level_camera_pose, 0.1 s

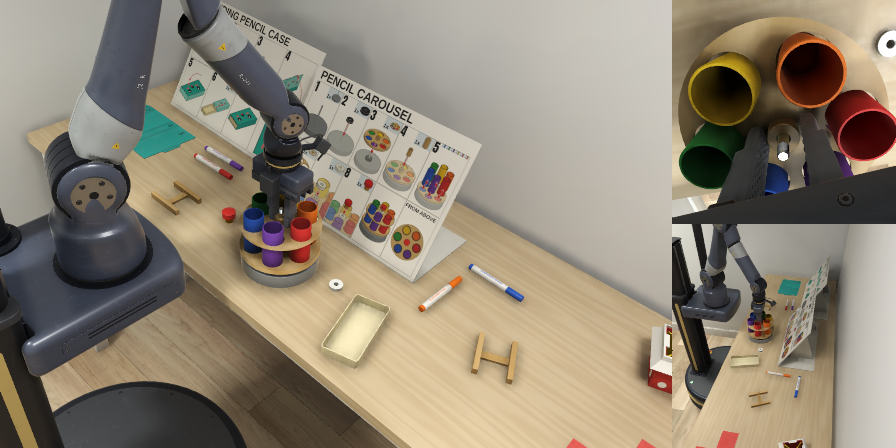R -48 790 980, 0 100 0, 78 0 -62, 28. Base. Camera 907, 5 63 77, 100 -7 0
R488697495500600500578500438028 B500500500

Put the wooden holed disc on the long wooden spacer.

R488697495500600500578500438038
